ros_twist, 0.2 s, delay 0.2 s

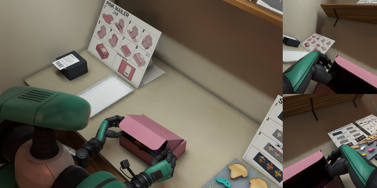R 485 -106 109, 86 43 -26, 50 -77 40, 3, tips 15 37 124, 22 58 127, 4 51 124, -12 47 121, -28 50 110. L 482 101 109, 86 -44 -24, -50 -77 -39, 21, tips 16 -30 125, 21 -69 125, 4 -63 125, -12 -62 121, -27 -65 109. Base. Camera -252 -645 1250, 55 49 -68, 67 -74 0

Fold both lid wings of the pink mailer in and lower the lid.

right_twist: {linear: {x: 0.000, y: 0.000, z: 0.000}, angular: {x: 0.00, y: 0.00, z: 0.00}}
right_gripper: {position: 0.000}
right_thumb: {thumb_x: 0.000, thumb_y: 0.000, thumb_z: 0.000}
right_index: {index_x: 0.000, index_y: 0.000, index_z: 0.000}
right_middle: {middle_x: 0.000, middle_y: 0.000, middle_z: 0.000}
right_ring: {ring_x: 0.000, ring_y: 0.000, ring_z: 0.000}
right_little: {little_x: 0.000, little_y: 0.000, little_z: 0.000}
left_twist: {linear: {x: -0.104, y: 0.066, z: 0.030}, angular: {x: 0.09, y: 0.09, z: -0.06}}
left_gripper: {position: 0.025}
left_thumb: {thumb_x: -0.006, thumb_y: 0.013, thumb_z: 0.000}
left_index: {index_x: 0.000, index_y: 0.000, index_z: 0.000}
left_middle: {middle_x: 0.000, middle_y: -0.012, middle_z: -0.001}
left_ring: {ring_x: 0.001, ring_y: -0.012, ring_z: 0.000}
left_little: {little_x: 0.000, little_y: -0.008, little_z: 0.000}
cmd_vel: {linear: {x: 0.000, y: 0.000}, angular: {z: 0.00}}
